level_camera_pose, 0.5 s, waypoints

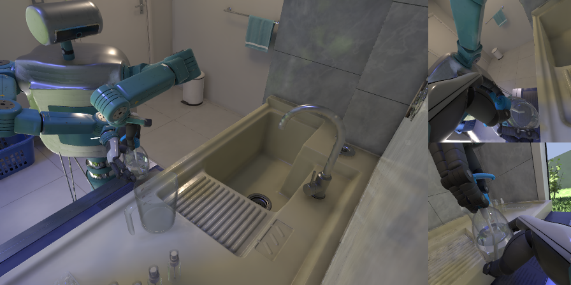R -204 627 679, 85 49 -18, -18 -6 -98, 75, tips 15 6 124, 21 100 126, 4 91 125. L -210 519 678, 0 100 0, 5 0 -100, 23, tips 15 -28 124, 22 -68 126, 4 -64 123. Camera 687, 5 59 81, 100 -8 0
R449657420585549482482494402075t500500500i500500500m500500500 L448630419500600500505500400023t500500500i500500500m500500500

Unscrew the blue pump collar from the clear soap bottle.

R449657420585550482482494402059t505541493i499481503m501482497 L448630420500600499562499422005t504465484i498528489m500510497
